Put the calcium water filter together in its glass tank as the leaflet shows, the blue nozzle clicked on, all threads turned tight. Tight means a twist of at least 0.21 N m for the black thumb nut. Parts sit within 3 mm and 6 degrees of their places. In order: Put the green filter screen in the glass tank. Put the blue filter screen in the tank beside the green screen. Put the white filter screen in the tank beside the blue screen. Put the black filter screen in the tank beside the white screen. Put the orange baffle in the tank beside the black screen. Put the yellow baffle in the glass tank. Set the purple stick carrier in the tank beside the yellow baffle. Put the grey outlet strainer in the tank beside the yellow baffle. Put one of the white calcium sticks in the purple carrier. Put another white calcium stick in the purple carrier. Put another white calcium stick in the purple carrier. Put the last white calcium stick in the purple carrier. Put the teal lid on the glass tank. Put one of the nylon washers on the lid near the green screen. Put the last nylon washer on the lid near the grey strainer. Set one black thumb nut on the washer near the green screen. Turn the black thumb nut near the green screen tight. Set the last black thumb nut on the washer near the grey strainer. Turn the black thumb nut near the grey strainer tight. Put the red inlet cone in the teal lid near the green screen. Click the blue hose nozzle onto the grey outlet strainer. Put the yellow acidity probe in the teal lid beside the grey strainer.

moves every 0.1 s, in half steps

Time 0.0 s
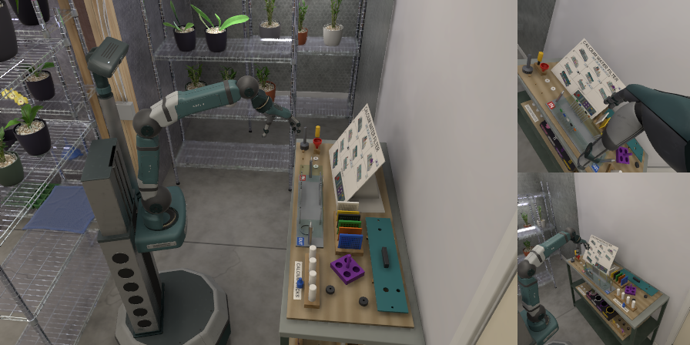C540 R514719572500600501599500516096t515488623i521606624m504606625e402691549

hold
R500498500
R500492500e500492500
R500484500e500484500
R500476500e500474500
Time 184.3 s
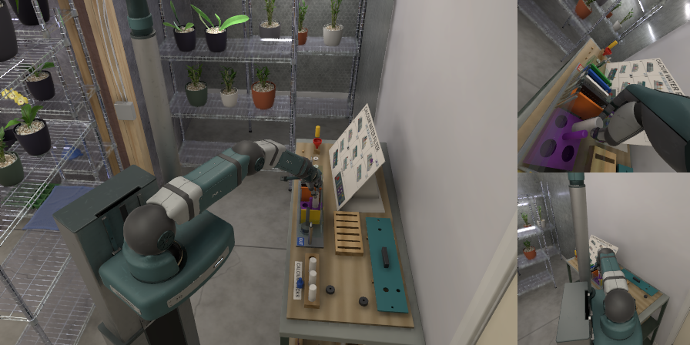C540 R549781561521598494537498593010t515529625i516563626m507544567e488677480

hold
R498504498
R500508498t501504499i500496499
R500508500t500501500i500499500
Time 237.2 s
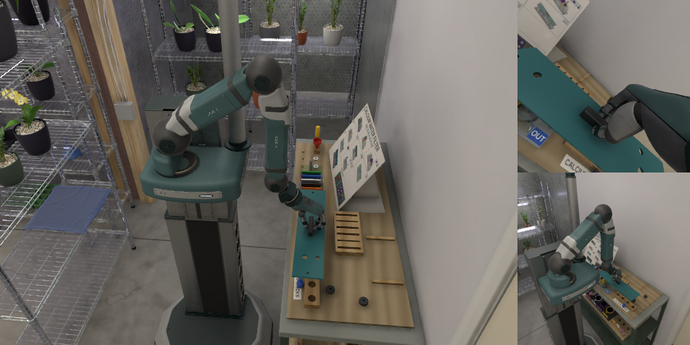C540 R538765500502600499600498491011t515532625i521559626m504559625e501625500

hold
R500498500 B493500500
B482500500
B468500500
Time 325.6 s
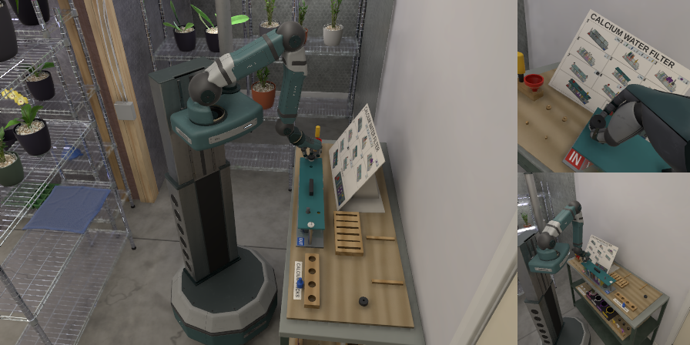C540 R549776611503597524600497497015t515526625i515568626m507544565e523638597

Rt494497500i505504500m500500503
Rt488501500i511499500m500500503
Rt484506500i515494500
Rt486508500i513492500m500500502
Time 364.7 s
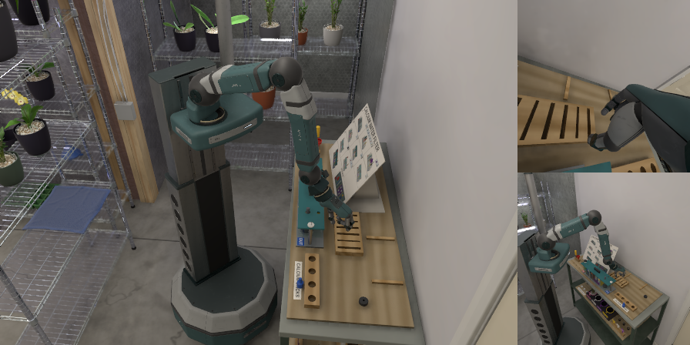C540 R567779510508600505579497438028t515517624i515576625m506544574e517643536

R517520386494510502500
R517520386496510504500
R517520386496510504500
R517518386496508504500
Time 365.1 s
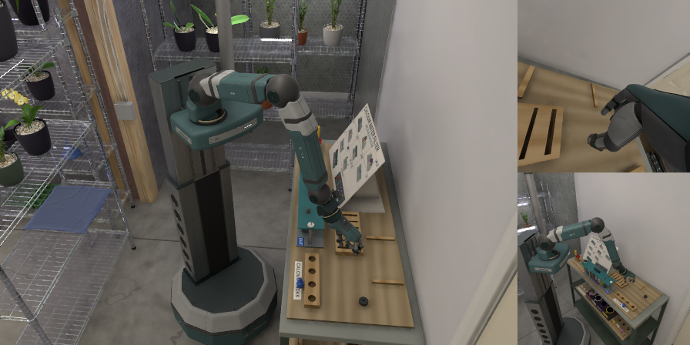C540 R571783486505600502574498433028t515517624i515576625m506544574e514651527

R516518388496506504500
R516520388496506502500
R516520390496506502500
R514520400496504502500
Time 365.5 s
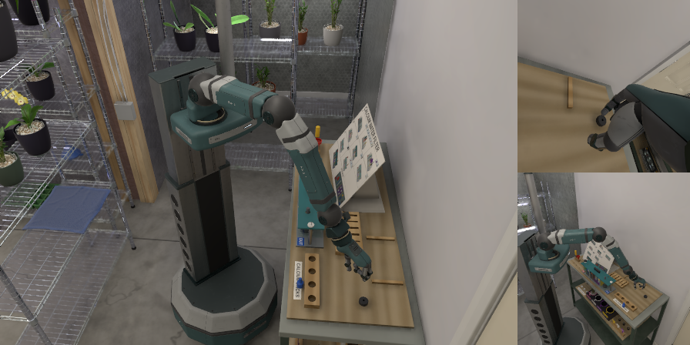C540 R575788464503600500571498430028t515517624i515576625m506544574e511664519

R514520416496502502500
R509530444
R503536468498502500500
R500526488
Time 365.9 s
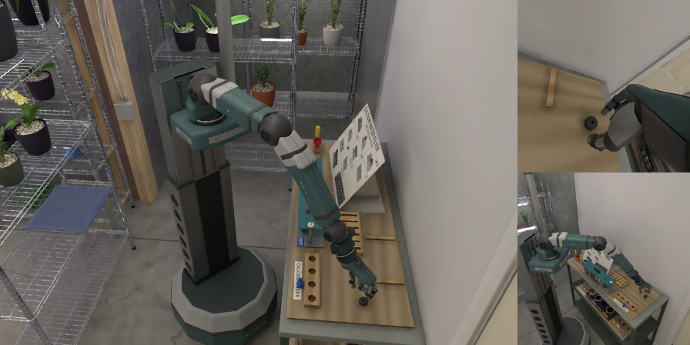C540 R576794453501600499570498429028t515517624i515576625m506544574e509678516

R500510496
hold
hold
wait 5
R502500500
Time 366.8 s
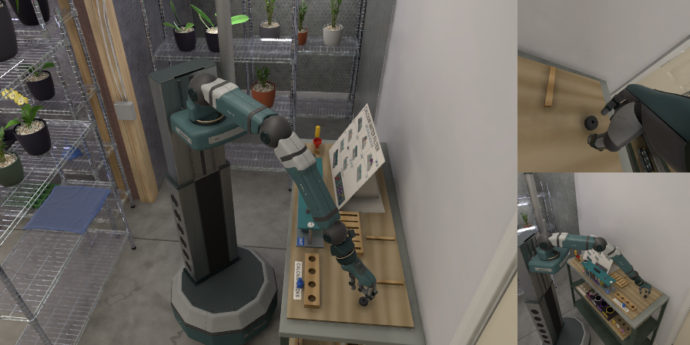C540 R576794453502600498570498429028t515517624i515576625m506544574e509680516

hold
hold
hold
R506510496
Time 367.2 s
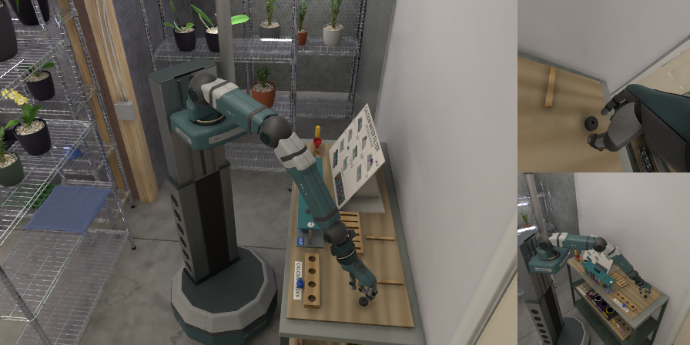C540 R577794453502600498570498429028t515517624i515576625m506544574e509680516

R512520490
R512526488
R510522490
R504520496
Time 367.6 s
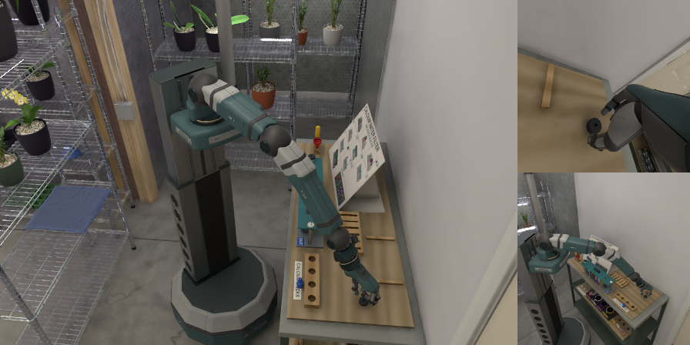C540 R579799451502600499570498429028t515517624i515576625m506544574e508689517

R502520500
R500520500
R500518500
hold
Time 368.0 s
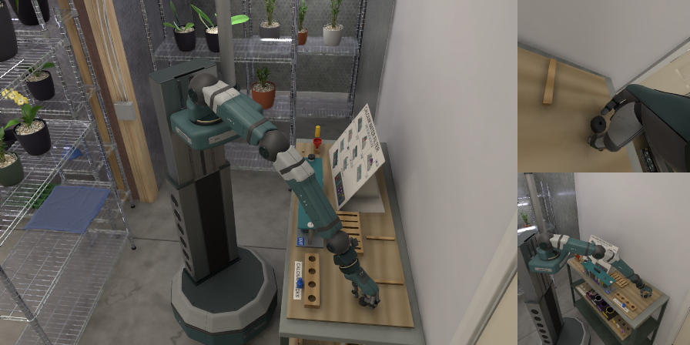C540 R579803451502600499570498429028t515517624i515576625m506544574e507694517

hold
hold
Rt500505500i500496500
hold
Ri500496500
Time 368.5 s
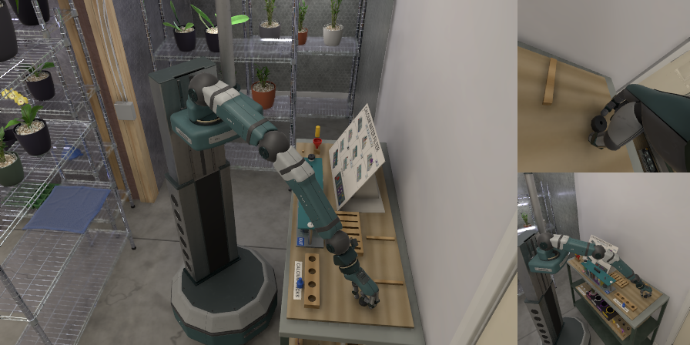C540 R579803451502600498570498429023t515520624i515574625m506544574e507695517

Rt500504500i500496500
Rt500503500i500496500
Rt500503500
Rt500503500i500496500
Rt500503500i500496500
Rt500504500
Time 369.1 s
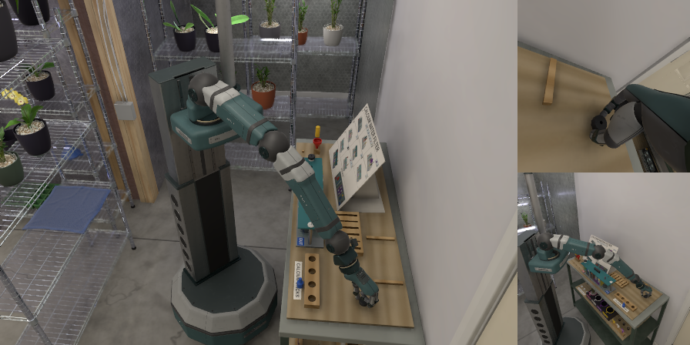C540 R579803451502600498570498429015t515525624i516568625m506543574e507695517

Rt500501500i500499500
Rt500502499i500497499
Rt501506498i501493498m500500497
hold
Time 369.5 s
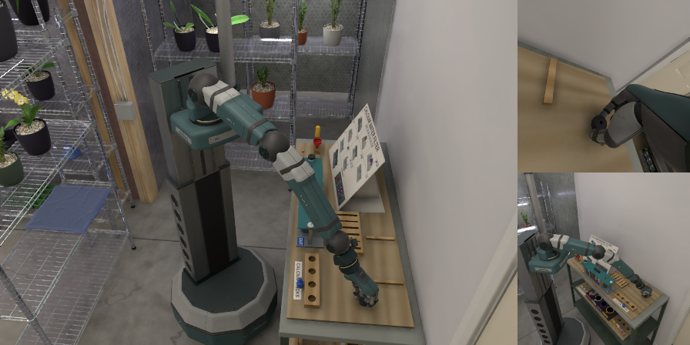C540 R579803451502600498570498429014t515526624i516567625m506543573e507695517

Rt500507499m500500497
Rm500500497
Rm500500497
Rt501506499i500494499m500500497
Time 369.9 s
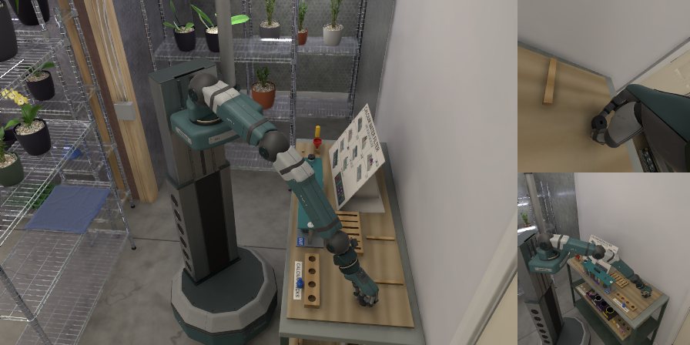C540 R579803451502600498570498429013t515527624i516567625m506544570e507695517

R500498500m500500497
R500482500
R498464500t501507499m500500497
R496462506
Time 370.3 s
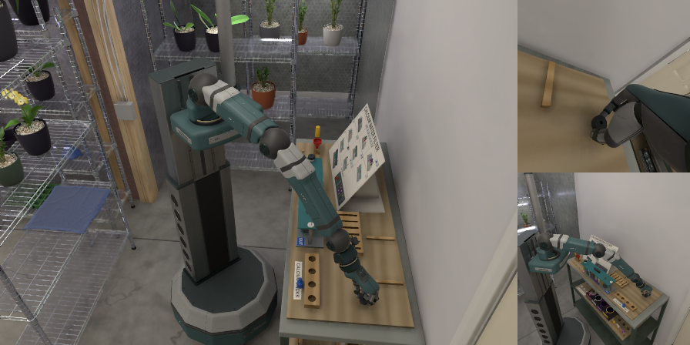C540 R579801451502600498570497429013t515527624i515567625m506544567e508690517

R492470514500498500500i501493499m500500497
R481476532
R467474551
R452466571500496500500m500501499
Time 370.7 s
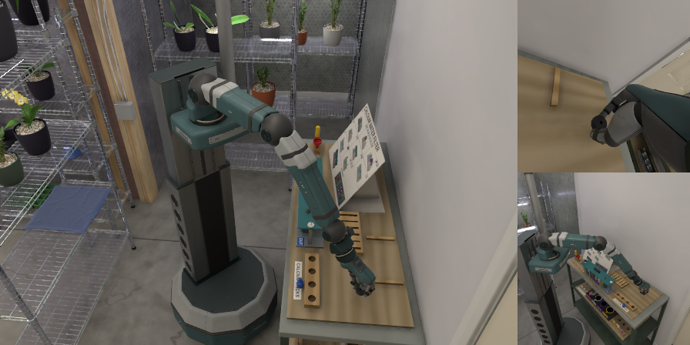C540 R575794457502600498571497430013t515527624i515567625m506544563e509676516

R444462585
R442460593502496502500
R442460595502496502500
R442460593502494502500
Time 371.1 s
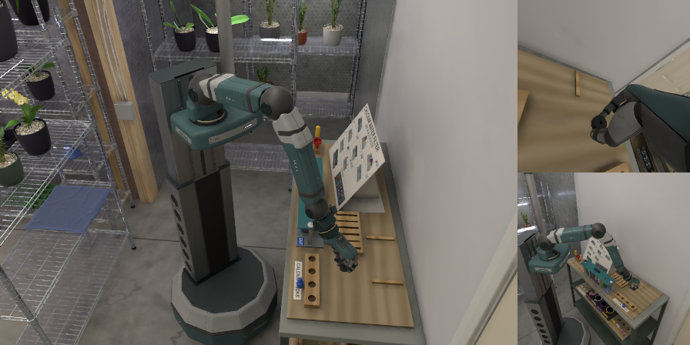C540 R565787473502600498573497431013t515527624i515567625m506545563e510655520

R442460593502494502500
R442460593502494502500
R442462595502494500500
R444462593500492500500
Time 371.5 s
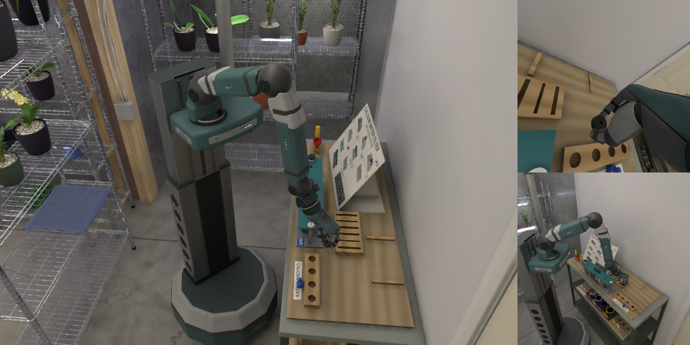C540 R552778492502600498576497435013t515527624i515567625m506545563e508640526

R444462591500492502500
R454468577502492502500
R467478557
R483488532
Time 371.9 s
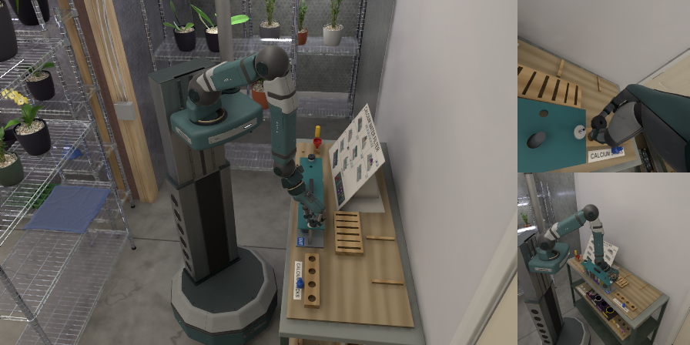C540 R541770510502600498579497439013t515527624i515567625m506545563e507631532

hold
hold
hold
R500500500
hold
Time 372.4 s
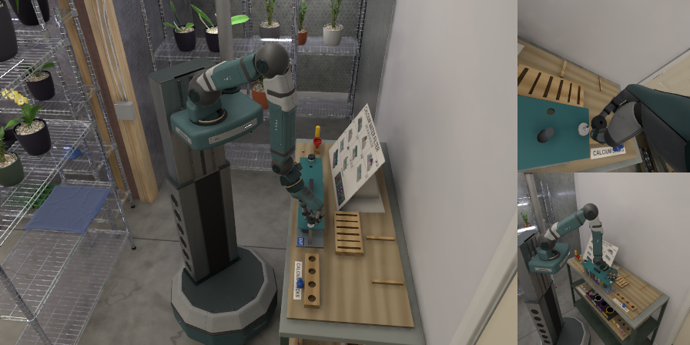C540 R540770512502600499579498439013t515527624i515567625m506545563e506630532

hold
R500502506500498500500
R500506514500496500500
R500506518500496500500
R500506516500496500500
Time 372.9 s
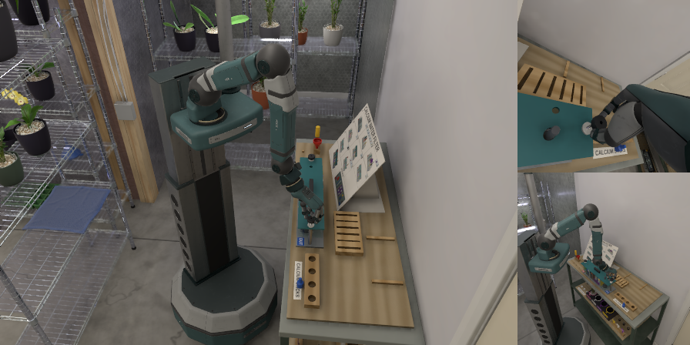C540 R540771514502600499580498440013t515527624i515567625m506545563e507631533

R502506510
R502506504
R500506500
R498508500
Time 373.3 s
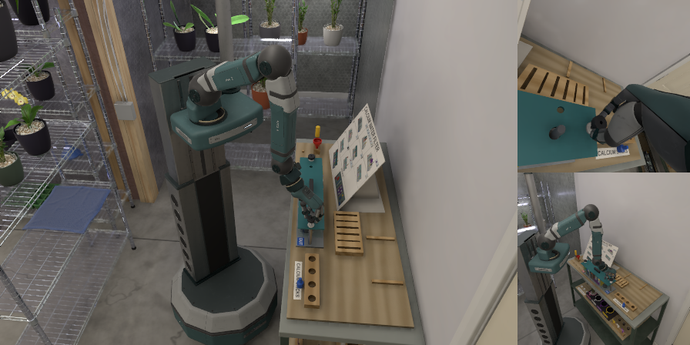C540 R540772515502600499581498441013t515527624i515567625m506545563e508632533

R500508500
R500506500
hold
hold
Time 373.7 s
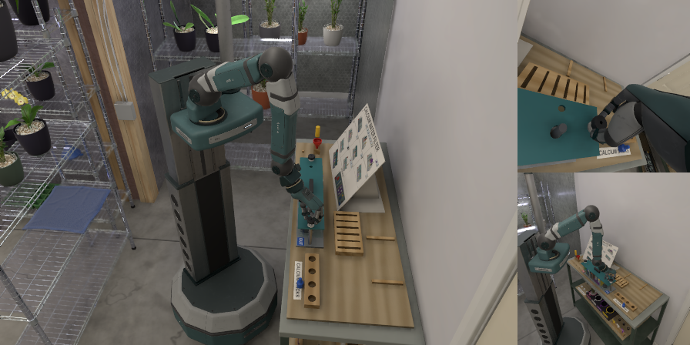C540 R540773515502600499581498441013t515527624i515567625m506545563e509633533

hold
R500506500
R500512500t501506499i500495499
R500510500t500502500i500498500
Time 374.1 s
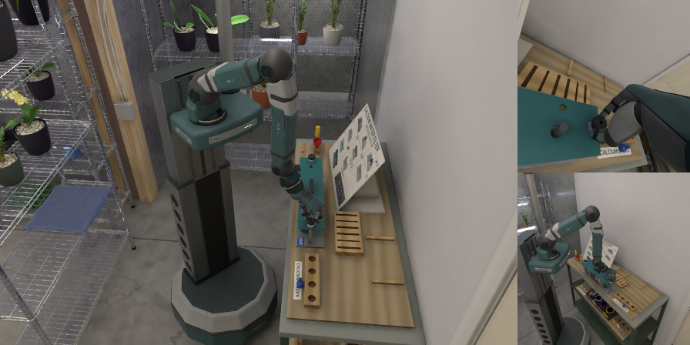C540 R540774515502600499581498441013t515527624i515567625m506545563e510635532

Rt500499500i500501500
Rt500496500i500503500
Rt500495500i500504500
Rt500496500
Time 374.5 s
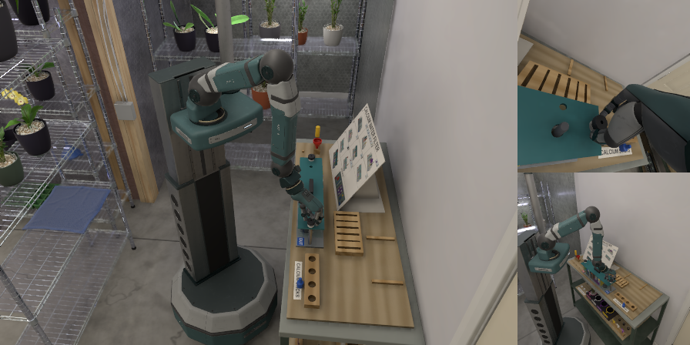C540 R540775515502600499581498441018t515524624i515570626m506545563e510635532

Rm500500502
Rm500499506
hold
Rm500500506
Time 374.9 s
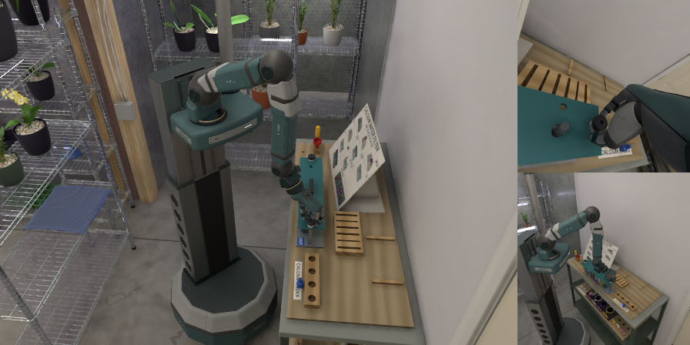C540 R540775515502600499581498441020t515522624i515572626m506544567e510635532

Rm500500506
Rm500500505
hold
R502500500m500500502
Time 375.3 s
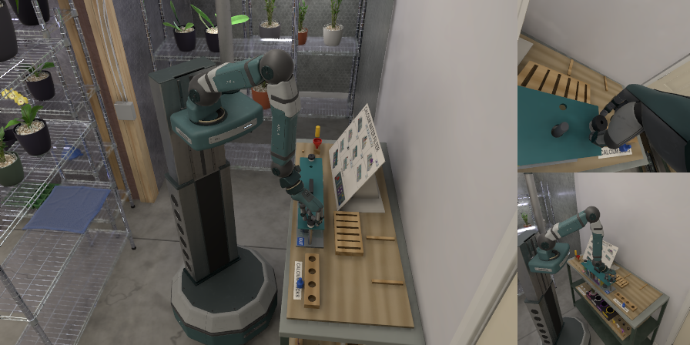C540 R540775515502600499581498441020t515522624i515572626m506543573e510635532

R518498500500496500500
R534494501498494500500
R536494499
R534496495500498498500
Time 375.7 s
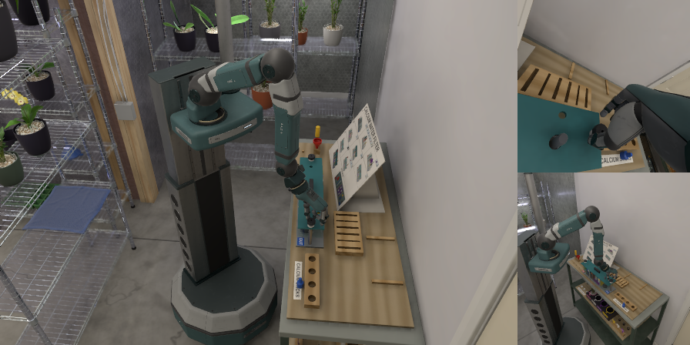C540 R544774515502600498583498444025t514518625i515572626m506543574e511635534

R528500485t501507499
R521500474500502500500t500510499
R509500470500504500500t497511499
R497500470500506500500t494510499
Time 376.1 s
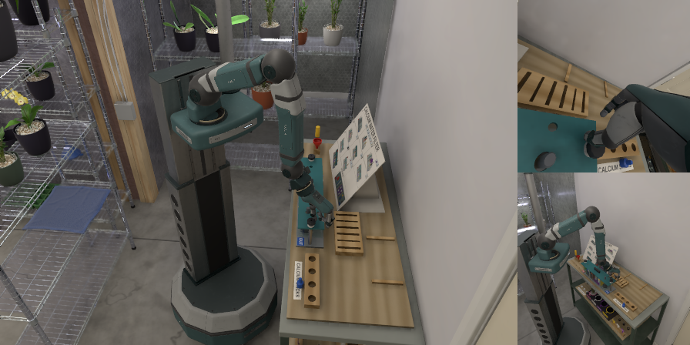C540 R549774512502600499582498443025t522518625i515572626m506543574e511635533

R487500472498506500500t489509498
R474500479498506500500t487503499
R470502493t490498500
R470502505500502500500t493494501
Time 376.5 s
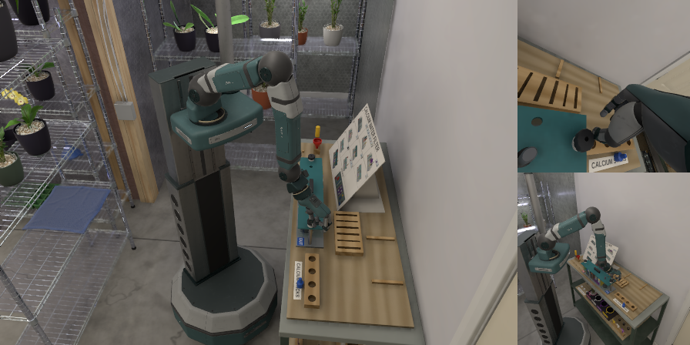C540 R545774507502600498579497439012t512530623i515572626m506543574e509635530

R476500515t497494501
R481500524500498500500t500492501
R491502530500496500500t503491501
R501502530500494500500t506493501
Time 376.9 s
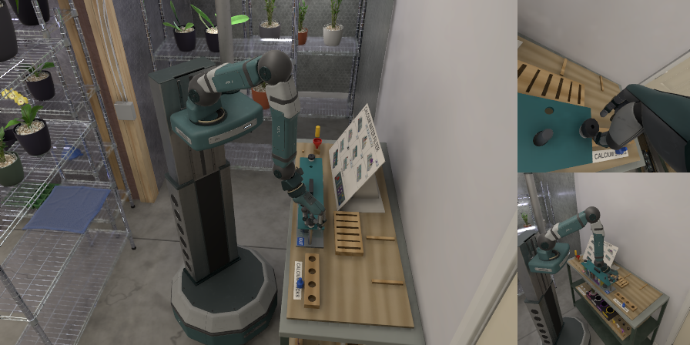C540 R542774511502600498580497440018t507524623i515572626m506543574e509635531

R515500526500492500500t508495501
R524500521500492500500t509498501
R530500509t509502501
R530500497502498500500t507505500
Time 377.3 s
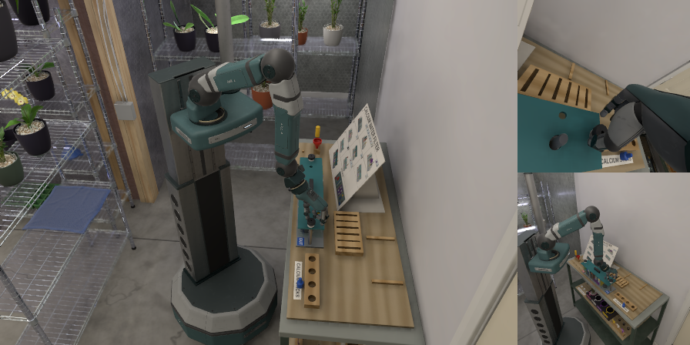C540 R544774515502600498583497444027t513515625i515572626m506543574e511635534

R526500485t504507500
R519500476500502500500t501507499
R507500470500504500500t498508499
R497500468500506500500t495508499
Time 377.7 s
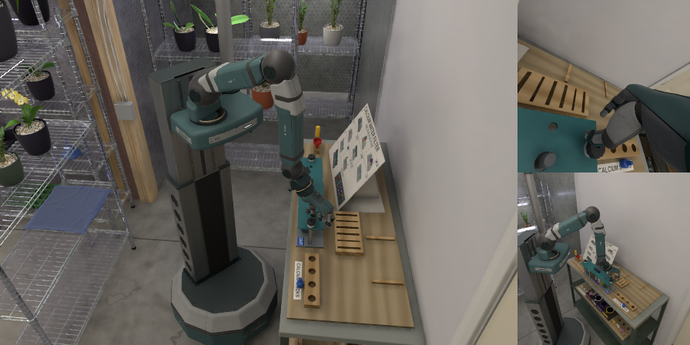C540 R549774511502600499582498443022t525520624i515572626m506543574e511636533

R485500474500506500500t491506499
R474502481500506500500t489501500
R468502493500504500500t489496501
R468502505500502500500t491493501
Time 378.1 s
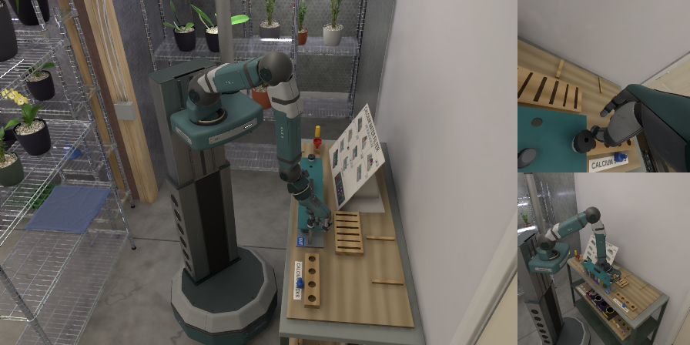C540 R545774507502600499579498439011t516532623i515572626m506543574e509635530

R474502517t494490502
R479502524500498500500t498489502
R491502530500496500500t501488502
R501502532500494500500t504490501
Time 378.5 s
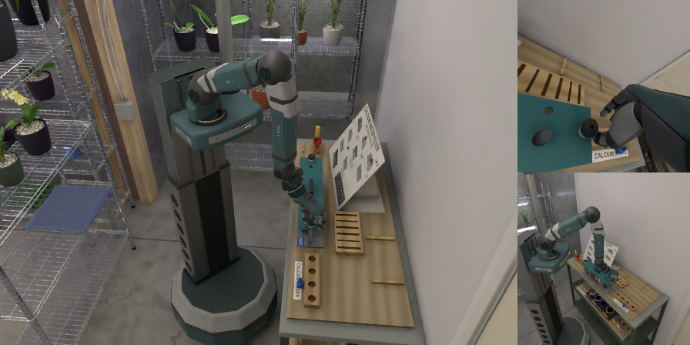C540 R542774511502600498580497440020t507523624i515572626m506543574e509635531

R513502528500492500500t507494501
R524500521500492500500t508498500
R528500509t506502500
R528500497500498500500t505504500
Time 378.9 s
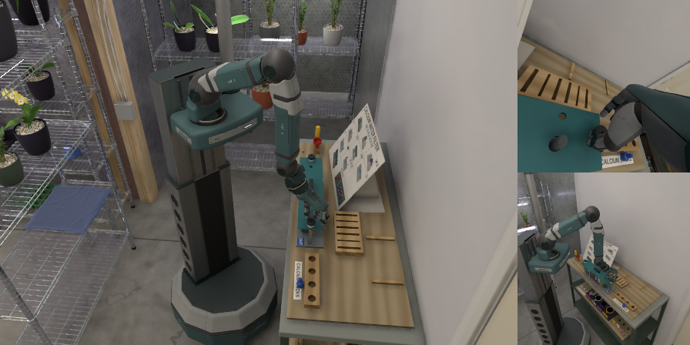C540 R546775515502600498583497444028t515515625i515572626m506543574e511635534

R522500484t502506500
R519500476500502500500t501508499
R509500470500504500500t498510499
R497500468500506498500t494511499
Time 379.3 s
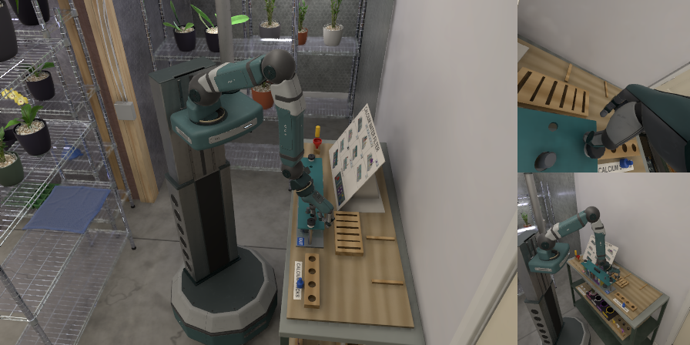C540 R549775512502600499582498443025t525518625i515572626m506543574e511636533

R485500472500506500500t490509499
R474502481500506500500t488503500
R468502495500504500500t489497500
R468502505t492494501
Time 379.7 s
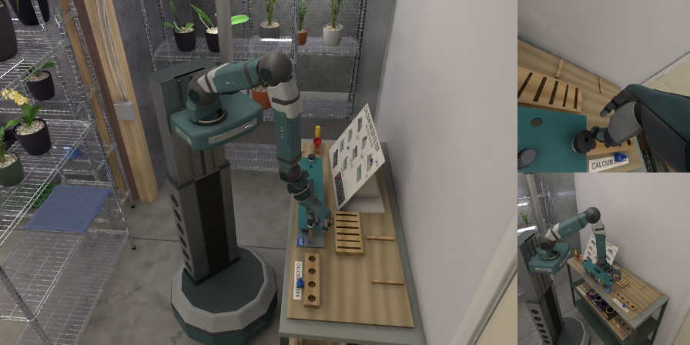C540 R546774507502600499579497439012t517531623i515572626m506543574e509635530

R472502515t494492501
R477504526500498500500t498490502
R483502536500496500500t501490502
R487502540500494500500t504490501
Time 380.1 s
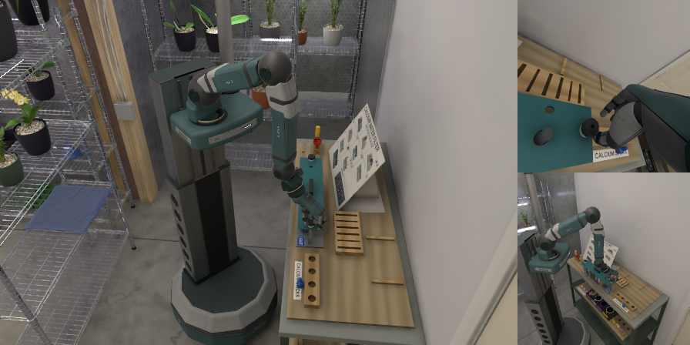C540 R541775511502600498580497440018t507524624i515572626m506543574e509635531

R493500528t506493501
Rt505499500
Rt504503500
hold
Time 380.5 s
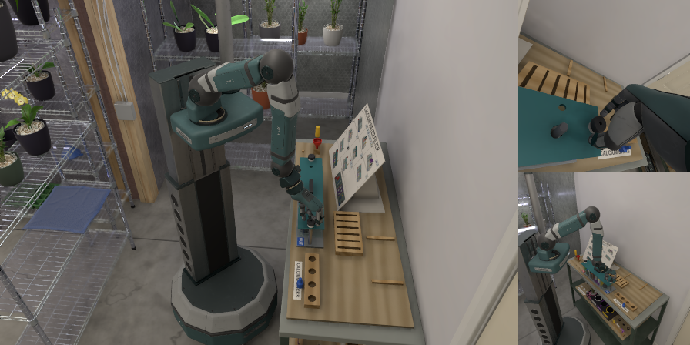C540 R540775515502600498581497441023t514519625i515572626m506543574e510635532

R500500500t501503500
hold
hold
R516500500500496500500
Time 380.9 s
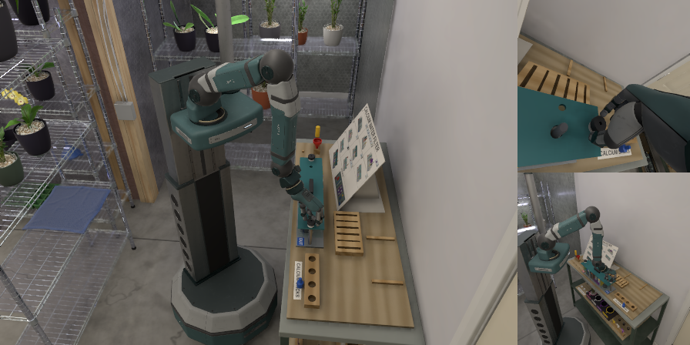C540 R540775515502600498581497441020t515522625i515572626m506543574e510635532

R532500503500494500500
R538500501500494500500
R534500495
R528500483t501506499
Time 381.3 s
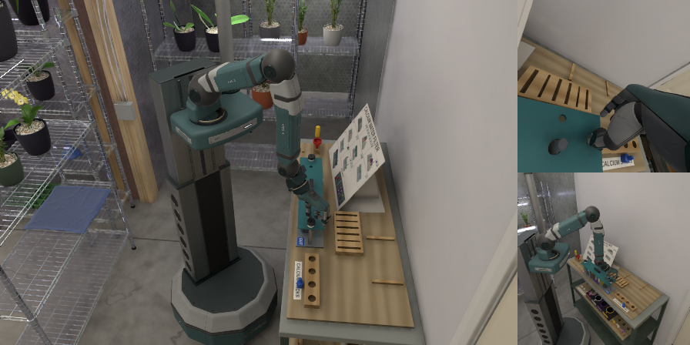C540 R546775515502600498583498444027t516516625i515572626m506543574e511635534

R521500474500502500500t499509499
R509500470500504500500t496511499
R497500468500506500500t492510499
R485500472500506500500t488509498
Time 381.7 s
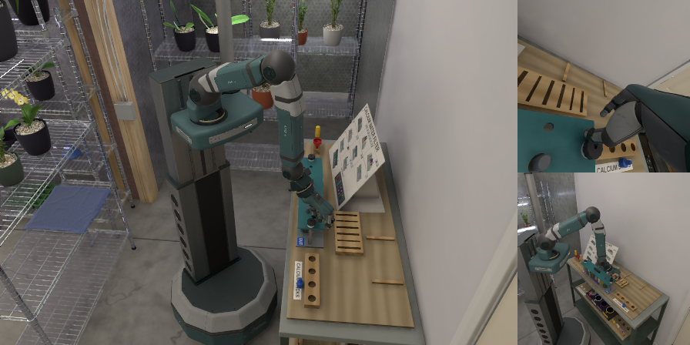C540 R549775510502600499581498442017t524525624i515572626m506543574e510636532

R474500479500506500500t486503499
R470502495500504500500t490498499
R470502505t494494500
R476500513t500494501
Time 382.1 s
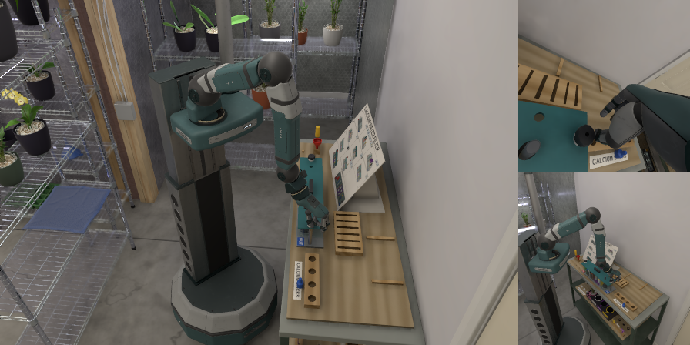C540 R544775507502600498579497439012t510530622i515572626m506543574e508636530

R481500524500498500500t503492502
R487500532500496500500t504493502
R489502542500494500500t506494502
R493502550502494498500t507496501
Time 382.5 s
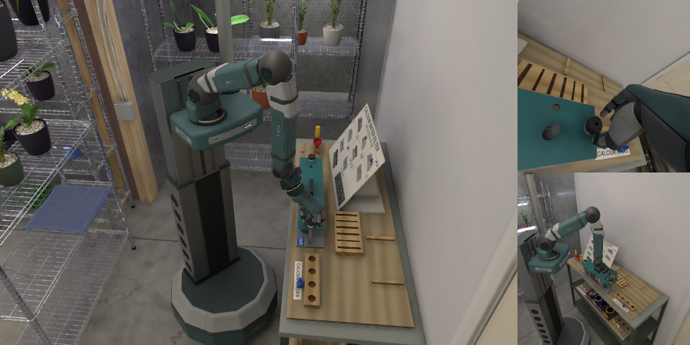C540 R541775512502600498580498440021t510522624i515572626m506543574e509635532

R493502548504498498500t504500500
R490502516506506496500t501502500
R482500482506516496500
R471500465506522496500i500496499
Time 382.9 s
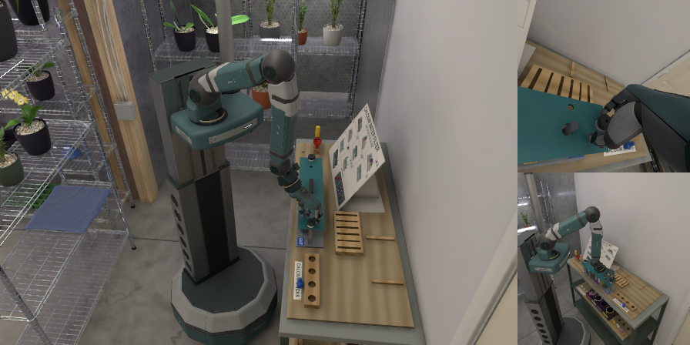C540 R539775518504600501578497438023t515521625i516576626m506543574e510635533

R465500465506522496500i499494499
R491500462504518496500i500492499
R523500462504512496500i500493499
R534500487504506496500i500499500
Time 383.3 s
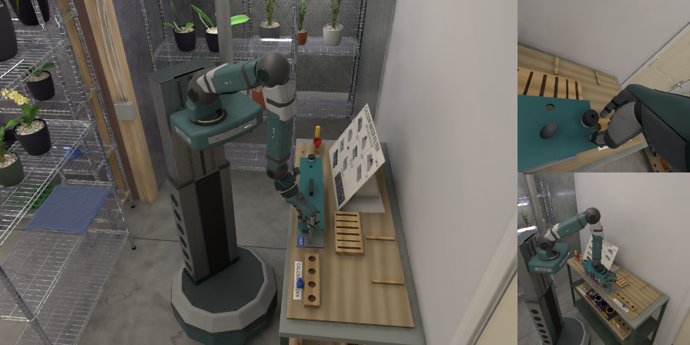C540 R538775511508600504570498429020t515522625i515570625m506543574e508636529

R528500515504500496500i500501500
R529500527504498494500
R531500529504498494500t503503499i500501500
R509500534502498496500t505505499
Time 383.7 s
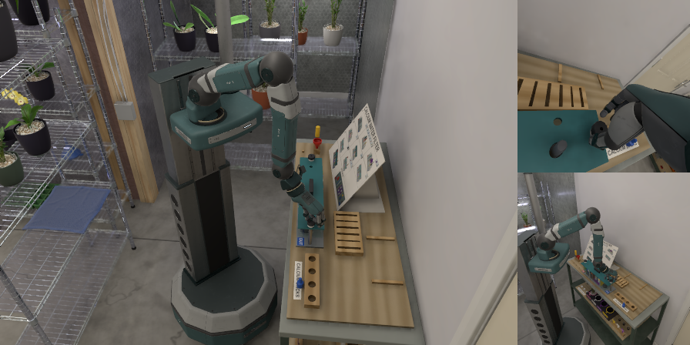C540 R543775514511599507570498429024t512518625i515571625m506543574e510636532

R479500538t504506499
R464500515500502500500t501502500
R464500483500508500500t499500500
R465502471500512500500
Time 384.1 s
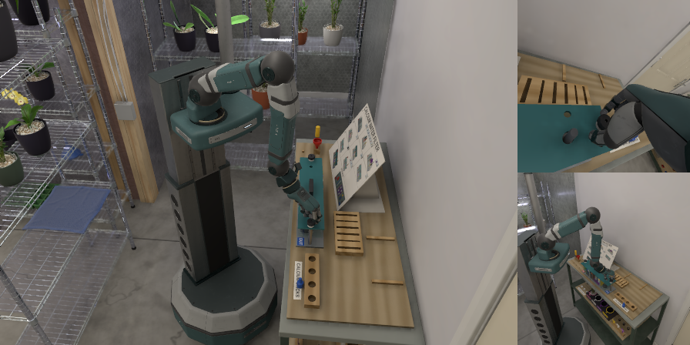C540 R539775518512599507569497428021t516523624i516575626m506543574e510636532

R463502471502512500500t499499500
R487500464500508500500i500494499
R521500460500504500500i500494499
R534500485500498502500i500499500
